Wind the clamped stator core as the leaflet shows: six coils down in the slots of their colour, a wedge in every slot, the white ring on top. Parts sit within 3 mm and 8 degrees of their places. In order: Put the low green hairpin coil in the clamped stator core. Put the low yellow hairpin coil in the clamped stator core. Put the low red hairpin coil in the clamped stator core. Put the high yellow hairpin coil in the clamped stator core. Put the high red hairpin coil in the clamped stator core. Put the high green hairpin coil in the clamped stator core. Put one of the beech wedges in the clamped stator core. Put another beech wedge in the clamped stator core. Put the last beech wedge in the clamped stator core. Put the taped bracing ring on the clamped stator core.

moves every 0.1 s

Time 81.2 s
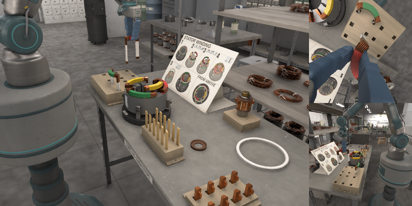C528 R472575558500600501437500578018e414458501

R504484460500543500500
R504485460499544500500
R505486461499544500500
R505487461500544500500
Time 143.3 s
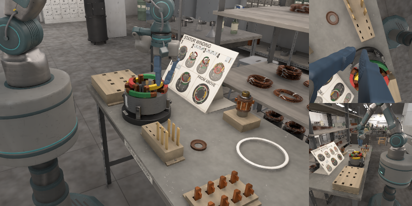C528 R507592456499600502401499513013e436463464

R512517454499460499500
R512522457499462499500
R511529464499468499500
R508535472499475499500
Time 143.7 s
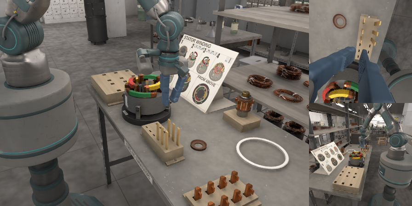C528 R512604439499600501408500462013e445471455

R504538484499484499500
R501537494499493499500
R500531499
R500524501
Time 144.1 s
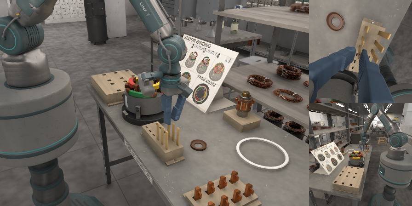C528 R514619435499600500412500453013e454480451

R499512501
hold
R499498500
hold
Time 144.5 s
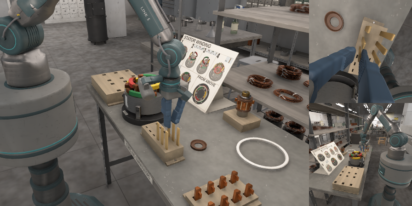C528 R514621436500600500412500453013e456482450

R499499500500500500487
hold
hold
hold
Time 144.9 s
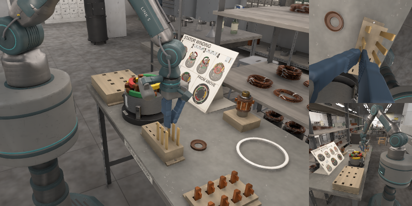C528 R514621436500600500412500453003e456482450

R499497500
R499487500
R499474500
R498461500
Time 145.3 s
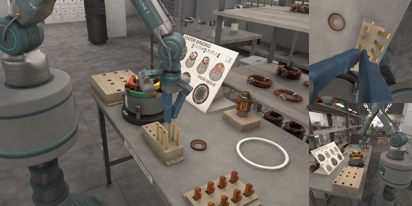C528 R514614436500600500412500453003e453479451

R498452500
R497449503500502500500
R496450508500505501500
R493454518500511501500
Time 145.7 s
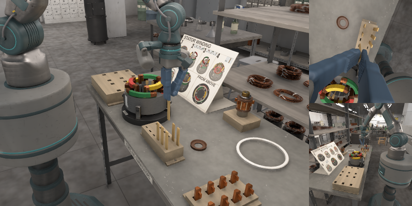C528 R513592438500600500409500458003e442468455

R489458527500516501500
R485465534500521500500
R483471539501524500500
R481477542501526501500
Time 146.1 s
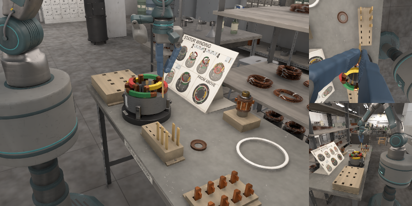C528 R507578454500600500401500489003e431460463

R481481544501527501500
R481485546501528501500
R480488547501529501500
R480491547501529500500
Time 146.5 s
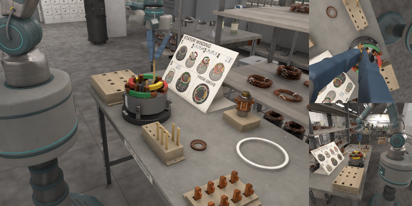C528 R499573474499600500405499532003e422455470

R480493547501529500500
R480496547501529500500
R480500547501529500500
R480509546502529500500
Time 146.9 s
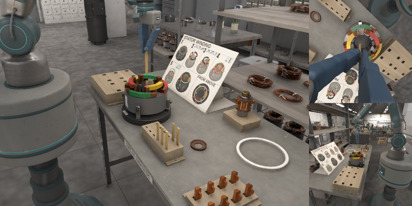C528 R492572495500600500428500569003e416453476

R482516543502527500500
R485527535501521500500
R489534525501515500500
R493534513501509500500
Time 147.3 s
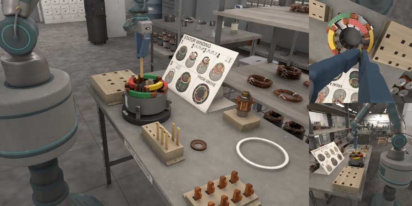C528 R486585508500600501451499587003e419455483

R497528504
R498515500
R499504500
hold
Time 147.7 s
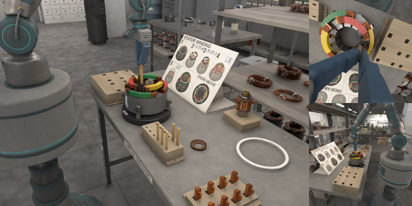C528 R486590509500600502452498588003e424457485

hold
R497501503
R495502506
R496503505
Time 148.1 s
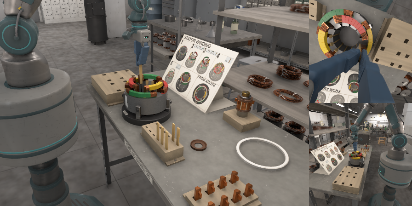C528 R486591511500600502452499588003e424458486

R498503502
R499504500
R498504500
R498502500
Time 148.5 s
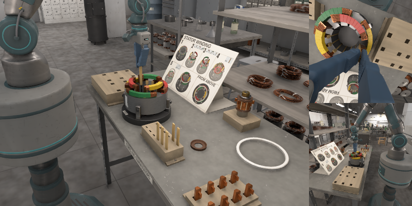C528 R485594511500600502452498588003e425458486

hold
hold
R499510499
R499520499
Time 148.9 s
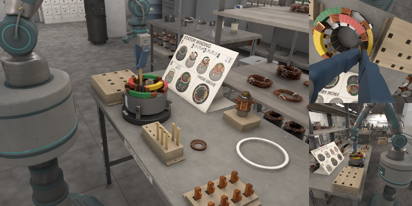C528 R485597511500600502452498588003e427459487

R499521500
R499514500
R498507500
hold
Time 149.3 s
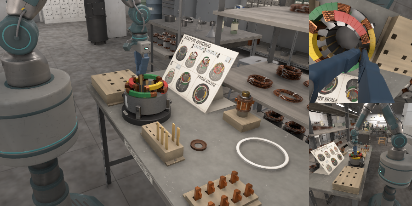C528 R486603511500600502452498588003e432462489

hold
hold
R498498501500500500514
R498497502500500500507
R498490502
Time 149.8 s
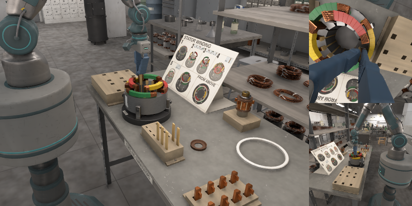C528 R485602511500600502452499588009e431462489

R498480501
R499469499
R499463496500502500500
R502465486500508500500
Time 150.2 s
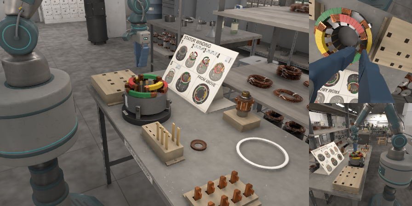C528 R485591511500600502453499588013e423457486

R506472474500515500500
R510481462500522500500
R513489453500527500500
R513497449499529501500
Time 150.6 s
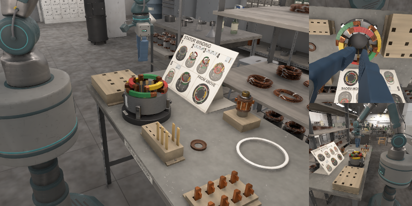C528 R489582495501600503482498598013e419454478

R513502449499529500500
R513505449499529500500
R512507449499529500500
R512509449499529500500
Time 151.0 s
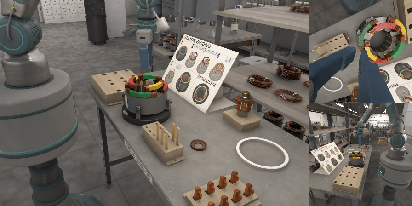C528 R495584473501600502525497597013e423456470

R512511450498529500500
R512514450498529500500
R512517451499528499500
R512522453499526499500
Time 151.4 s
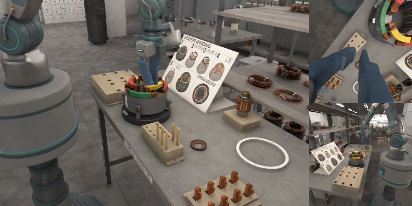C528 R500590451501600502563498577013e431460461

R511527456499525500500
R509534462499522500500
R507539469498518499500
R504542480498512499500
